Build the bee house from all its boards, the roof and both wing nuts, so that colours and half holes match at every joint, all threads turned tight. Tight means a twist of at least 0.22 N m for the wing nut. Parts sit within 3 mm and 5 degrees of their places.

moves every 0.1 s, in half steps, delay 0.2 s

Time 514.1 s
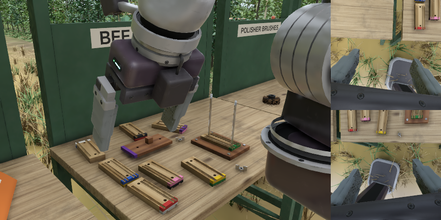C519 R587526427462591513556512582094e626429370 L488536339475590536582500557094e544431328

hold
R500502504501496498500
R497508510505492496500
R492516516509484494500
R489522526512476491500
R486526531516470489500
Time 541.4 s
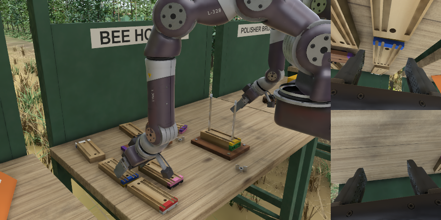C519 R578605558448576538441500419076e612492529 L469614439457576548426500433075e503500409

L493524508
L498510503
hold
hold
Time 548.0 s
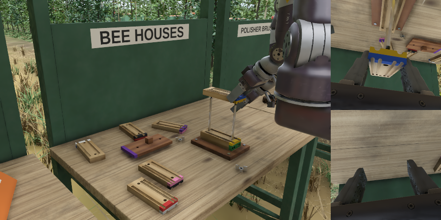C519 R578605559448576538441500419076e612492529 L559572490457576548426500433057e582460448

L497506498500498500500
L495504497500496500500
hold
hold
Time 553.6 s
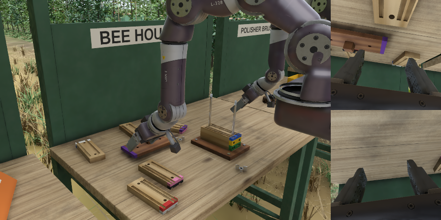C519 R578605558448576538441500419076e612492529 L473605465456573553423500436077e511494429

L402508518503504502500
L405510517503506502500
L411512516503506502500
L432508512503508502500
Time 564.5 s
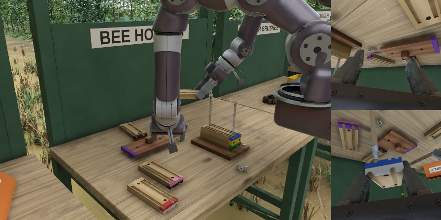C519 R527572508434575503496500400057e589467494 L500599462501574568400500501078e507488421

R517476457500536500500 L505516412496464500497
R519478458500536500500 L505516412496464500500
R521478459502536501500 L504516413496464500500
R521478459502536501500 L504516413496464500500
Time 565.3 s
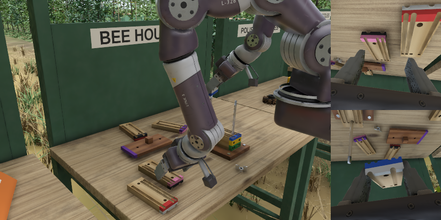C519 R534563488445575536445500417057e592456467 L501607423467577555414500448075e504495392

R516486477498526499500 L503508437497472498500
R511492486498518499500 L502506459497482498500
R506496494 L500502481498490499500
R502498501500504500500
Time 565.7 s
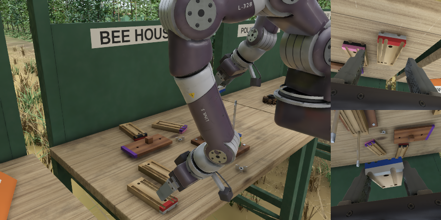C519 R537560481455577546428500430057e593454458 L502609408458579544428501430075e508498376

L500498500
hold
hold
R503498499
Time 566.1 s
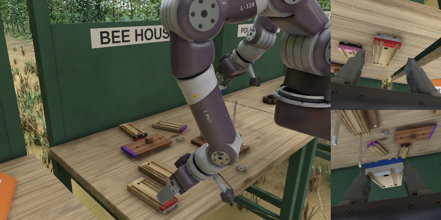C519 R538560481457577547426500432057e593453456 L502610406457579543430500428075e508498374

R504498500
hold
hold
hold
R513502506
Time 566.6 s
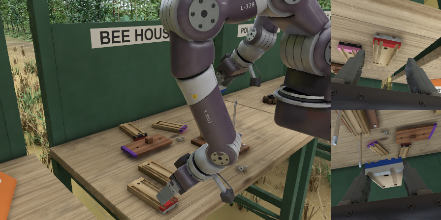C519 R538560481457577547426500432057e593453456 L501610406457579543430500429075e508498374

R528508512
R546514521
R561520527
R566524531
R563522531500498500500
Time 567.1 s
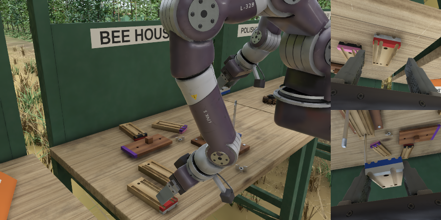C519 R543562484457577547426500432057e593454458 L501610406457579543430501429075e508498374

R549518523
R534512514
R516504508
hold
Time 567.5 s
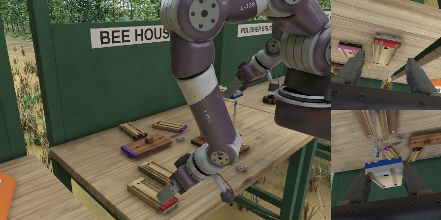C519 R556567490456577546427500431057e594455462 L502610406457579543430500429075e508498374

hold
hold
R505504499501500503500
R508508495500500504500
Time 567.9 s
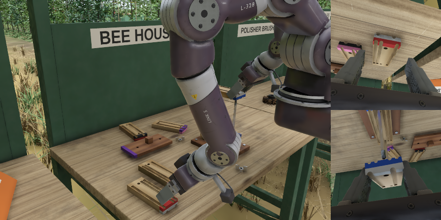C519 R557568491456577547427500432057e594456463 L501610406457579543430500429075e508498374

R508510495498500503500
R505510496
R503508499499502502500
R501504503
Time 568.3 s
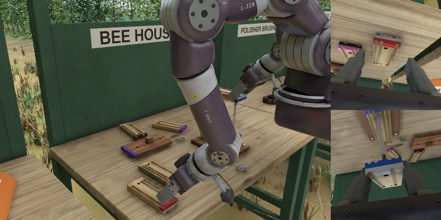C519 R558570490455576546427498432057e593457463 L501610406457579543430500429075e508498374

R499502506
R499502506
R500508504
R499510502
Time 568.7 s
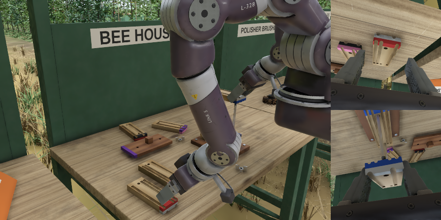C519 R558571490455576546426498432057e592459463 L502610406457579543430500429075e508498374

R498506499500498500500
R498502499500496500500
hold
hold
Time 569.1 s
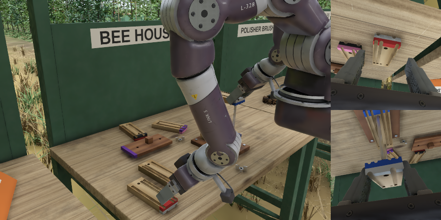C519 R557573491455576546427498432057e591460463 L501610406457579543430500429075e508498374

R500504500
R502510501
R502512501
R502508501
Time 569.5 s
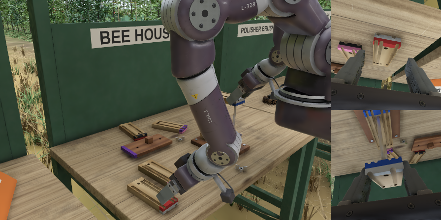C519 R557574491455576546427498432057e590461463 L502610406457579543430500429075e508498374

R503504499
R507502500500502500500
R510504499
R512502500
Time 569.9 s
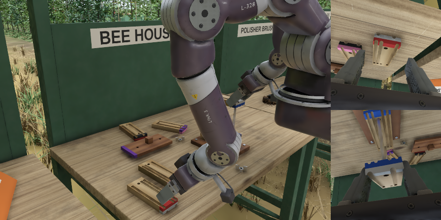C519 R557575491454576546427498432057e589463464 L502610406457579543430500429075e508498374

R509502501
R506504501500500500500
hold
hold
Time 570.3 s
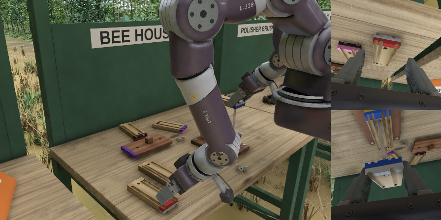C519 R558576491454576546427498432057e589463463 L501610406457579543430501429075e508498374

hold
R503514502499500497500
R501532503498500496500
R501550503
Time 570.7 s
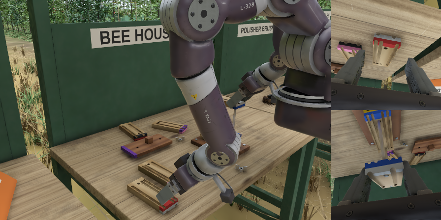C519 R558577491454576546427497432057e588464464 L501610406457579543430500429075e508498374

R501562503
R502570501
R502572501
R502566501498500499500
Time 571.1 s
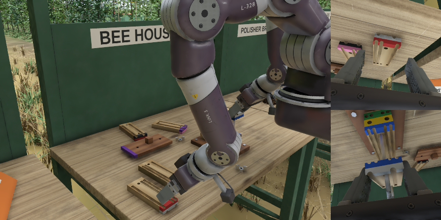C519 R557589491455577545427498432057e582474465 L502610406457579543430500429075e508498374

R503556502
R502538501
R502524501500500500519
R502510501
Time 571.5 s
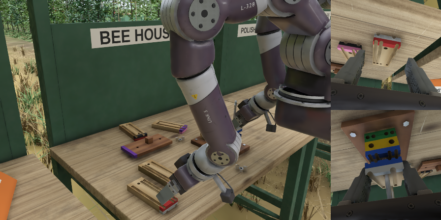C519 R557603491455578545427498432057e575489465 L502610406457579543430500429075e508498374

hold
hold
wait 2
R510484495
R518470485
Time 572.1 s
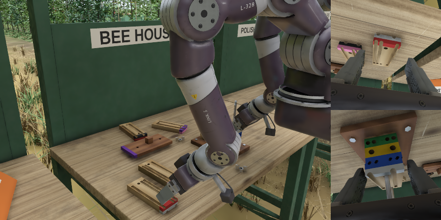C519 R557605491456578545427498432076e574492465 L501610406457579543430500429075e508498374

R529462480498498496500
R536458482494494494500
R552466503494490491500
R566478531494488491500
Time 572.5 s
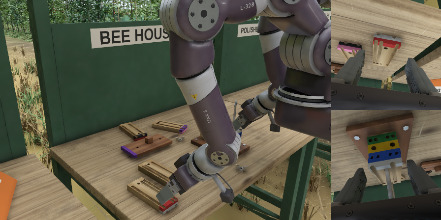C519 R561600488456578544427498431076e577486463 L501610406457579543430500429075e508498374

R562490556497490493500
R552500576
R533508588502498501500
R514512595504500505500 L500502500
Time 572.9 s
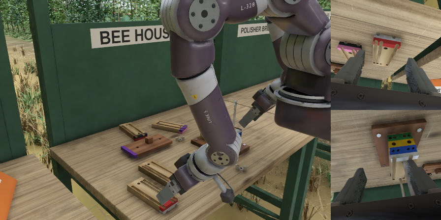C519 R573594494457582538433499426076e583480476 L502610406457579543430501429075e508498374

R499510598504500505500 L497514505
R487508595504500505500 L491530511
R475506595504502505500 L484542518499502502500
R469504593504504505500 L481548524
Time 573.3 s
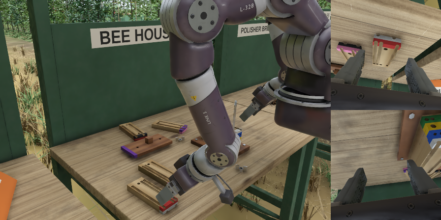C519 R577597515455581539434499425076e593483500 L501611407457579543430501429075e508499375

R462502589505506503500 L483538520
R461500584505510503500 L489522514500500500460
R470496561502512504500 L497508505500500500460
R481496540501512503500 L500500500500500500460
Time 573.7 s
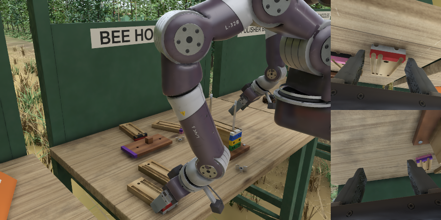C519 R570598536454578542433500426076e598484510 L497621411457579543429500429075e504509381

R491496518502508501500 L503498499500500500490
R498498503 L503498499500500500490
L503498499500500500490
hold
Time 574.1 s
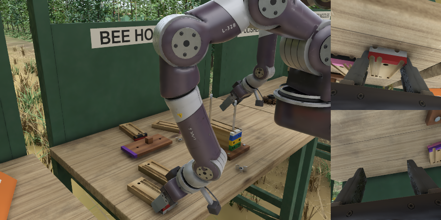C519 R565598546456577546427500431076e597485511 L496622412457579543429500429057e504510383

hold
hold
L502480501
L506460506
L514442527500498500500
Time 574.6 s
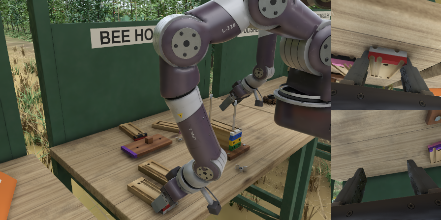C519 R564598546456577547427500432076e597485511 L496622412457579543429500429057e504510383

L522430549
L528426562500502500500
L533426569500504500500
L538428572502504501500
